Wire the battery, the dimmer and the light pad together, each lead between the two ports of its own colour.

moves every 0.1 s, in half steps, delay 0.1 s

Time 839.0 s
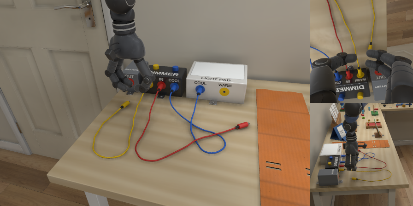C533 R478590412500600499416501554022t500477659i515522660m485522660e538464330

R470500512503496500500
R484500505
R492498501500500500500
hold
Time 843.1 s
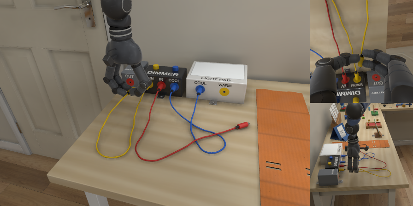C533 R479592409500600499413500549004t500486657i515511659m485513659e540464330

R602498470496486499500e549486457
R600500469496486499500e549494457
R600500469497488498500e546494457
R601500467497488498500e542490456
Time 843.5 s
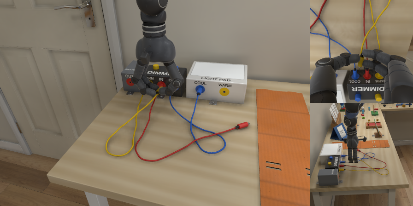C533 R502591403500600497408501540004t500486657i515511659m485513659e552461319

R601500467497486498500
R602500470496486499500
R599500473497488500500
R596504478498490499500e527498468
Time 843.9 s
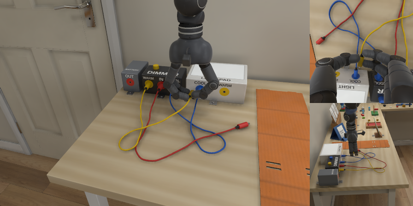C533 R525591396501600495405502530004t500486657i515511659m485513659e561459309

R582510493500494497500
R561518512500496497500
R538524522
R522522524
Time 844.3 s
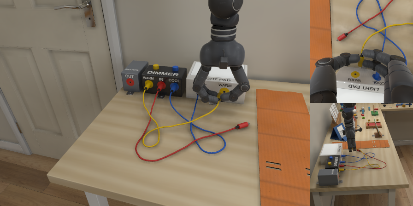C533 R543594395501600495403502525004t500486657i515511659m485513659e565460304

R509512517
R501504508
hold
Re502516504
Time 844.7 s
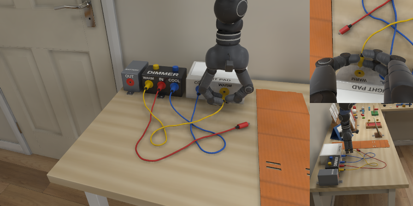C533 R547598399502600494403503525004t500486657i515511659m485513659e564463307

hold
hold
hold
hold
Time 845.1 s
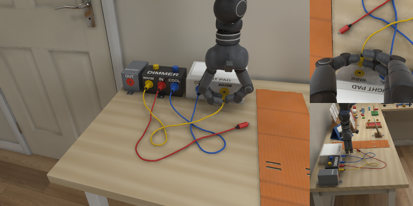C533 R547598399502600494403503525004t500486657i515511659m485513659e565464307

R499498507499498502500t500517490i500485492m500485492
R502498517497498500500m500484492
R502498517t500517489
R502498514t500518489i500484491
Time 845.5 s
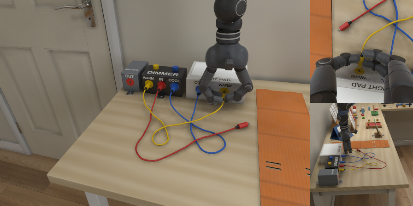C533 R547598401502600493403503524004t500486658i515511660m485513660e563464309

R504498511
R504496511
R501496511
R503498515
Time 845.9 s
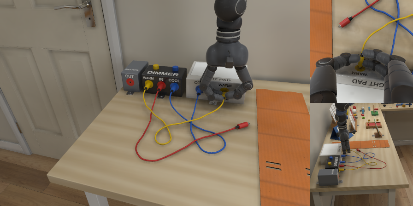C533 R548598403501600493403503524004t500486658i515511660m485513660e561465311

R505500519
R505500519
R503498515m500482490
R504498518
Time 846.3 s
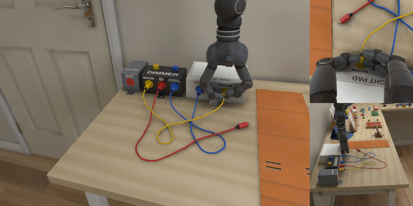C533 R549598405502600493403503524003t500486657i515511660m485514661e560466313

hold
R505498516
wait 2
R501498508
R499498502
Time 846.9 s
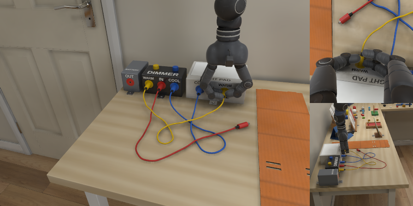C533 R549598405502600493403503524003t500486658i515511660m485513661e560466313

R498498499
R497498498
R497498498
hold
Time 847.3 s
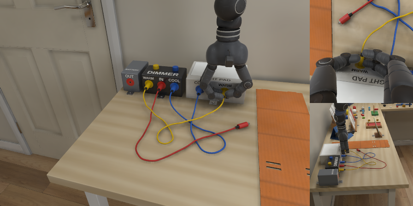C533 R548598405502600494403503524003t500486658i515511660m485513661e561466312

hold
R497498500t500516490i500486492m500485491
R498498503t500506495i500496496m500494495
Rt500495500i500507499m500504498
R499496502t500491501i500510500m500508499
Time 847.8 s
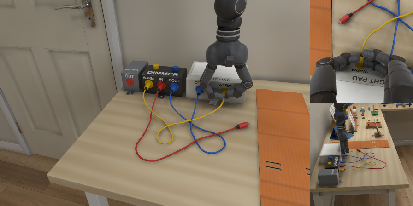C533 R548598405502600493403503524004t500486657i515511660m485514660e560466312

R499480494t500490502i500511501m500508500
R498462483i500507501m500507501
R502456461500506500500t500498501i500502501m500503501
R509462443502518501500t500501500m500500501
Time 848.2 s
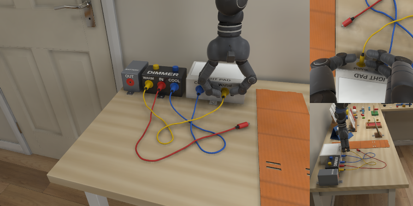C533 R549593403502600493403503524024t500476659i515522660m485522660e562463310

R514478443503538500500m500499500e546500444
R515494448503554500500e543512448
R513500454504562501500e543520448
R513500457504562501500
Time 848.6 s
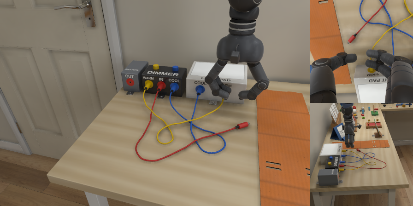C533 R552590391500600496416502554022t500477659i515521660m485522660e571461298

R513500457504562498500
R512500456504560498500
R508498463503546500500
R507498472501530498500
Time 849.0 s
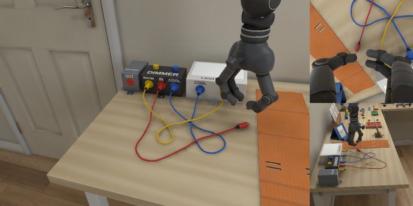C533 R555590381500600500448500585022t500477659i515521660m485522660e581466285

R502498484498516499500
R499498492500508500500
Re499500502
hold
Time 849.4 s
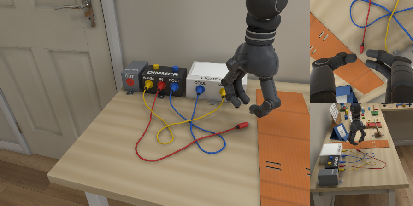C533 R556590378500600500458500591022t500477659i515521660m485522660e583467281

hold
R494512498500502500500
R488530496500504500500
R485542496498504499500e498530516
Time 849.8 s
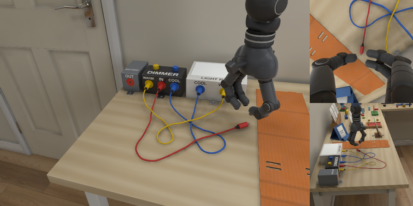C533 R556593378500600500459500591022t500477659i515521660m485522660e584468281

R485546496498506499500e496530518
R487544497e500528510
R492536497e502524504
R497524498
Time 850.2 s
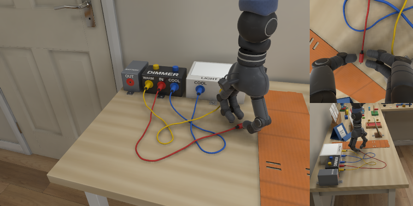C533 R553603378500600499462501592022t500477659i515521660m485522660e583473284

R497516498
R496510499
hold
hold
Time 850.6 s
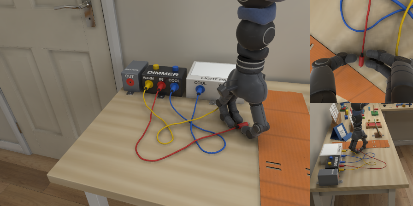C533 R553606378500600499462501592021t500478659i515521660m485521660e583476284

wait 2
Rt500504500i500495500m500496500
hold
Rt500504500m500496500
Rt500503500i500496500m500496500
Rt500503500i500496500m500496500
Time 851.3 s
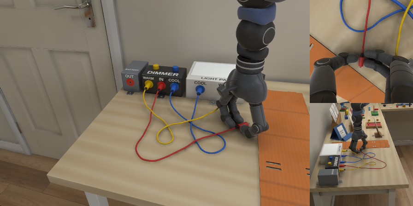C533 R553606378500600500462501592013t500481658i515516660m485517659e583476284

Ri500496501m500496501
Rt500504501i500496501m500496501
Rt500499500i500499500m500501500
Rt500506497i500495498m500495498
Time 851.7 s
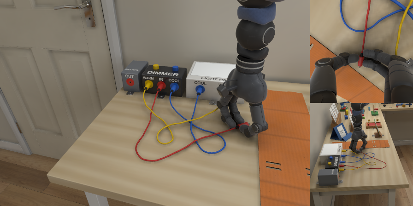C533 R553606378500600500462500592008t500483659i515513660m485514660e583476284

Rt500512493i500490495m500490495
Rt500517490i500486493m500486493
Ri500487493
R497492498
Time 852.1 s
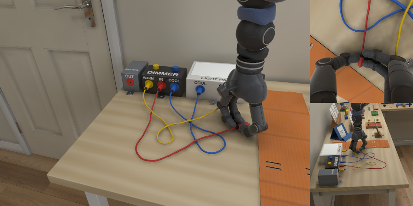C533 R553606378500600500462500592005t500485658i515511659m485513659e583476284

R494478501i500487493
R489458504500498500500m500487493
R482438506500494500500
R466432514500488500500e484464518
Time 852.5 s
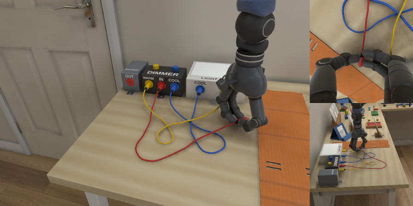C533 R552601378500600500461500592005t500485658i515511659m485513659e583474284

R441440527497480500500e470462538
R419460536497476500500e460476558
R410482541497474500500e456492567
R405496540497470500500e449496572
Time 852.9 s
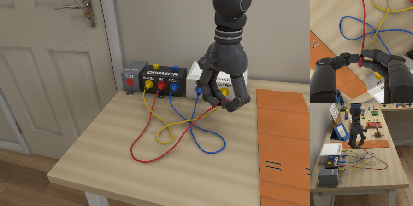C533 R538590384500600499447501585005t500485658i515511659m485513659e577466291

R404500542497468500500
R404498542497468500500
R404498542497468500500
R404500542497468500500e433498572
